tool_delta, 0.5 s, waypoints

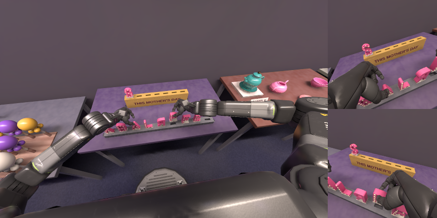R 62 526 369, -49 87 -7, -15 0 99, 5, tips 15 31 124, 16 59 126, 6 44 70, -10 40 62, -21 39 56. L -175 533 325, 42 90 7, 15 0 -99, 17, tips 15 -24 124, 15 -69 125, 6 -43 74, -10 -40 66, -22 -39 60. Base. Head -8 52. Camera 1416, 0 80 60, 100 0 0

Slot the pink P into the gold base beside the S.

R578579495500500500495t501511497i502489497m500500495r500501495l500501496 L500499500500500500501t500500500i501500500m500500501r500500500l500500499 B500500500 E500500
